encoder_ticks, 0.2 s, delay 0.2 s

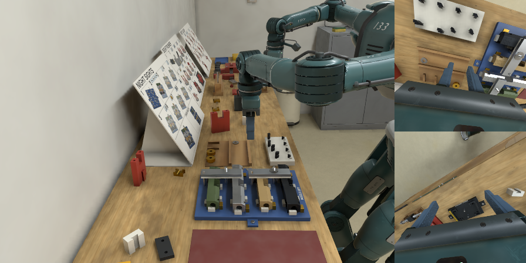R joints 115 72 -118 117 -85 83 -129, 390 -330 123, 0 -1 -100, 15 99 0, 110. L joints 90 38 -94 102 -91 86 -108, 454 145 92, -1 1 -100, -13 99 1, 32. Torso joints 413. Base. Camera 387 1065 510, 22 -89 -41, -98 -21 -6
3359,2862,707,3375,1081,2996,584,110,3072,2479,973,3208,1017,3028,814,32,413,0,0,2048

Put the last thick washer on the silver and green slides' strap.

3359,2862,707,3375,1081,2995,584,110,3050,2252,982,2969,1013,3023,804,32,413,0,0,2048
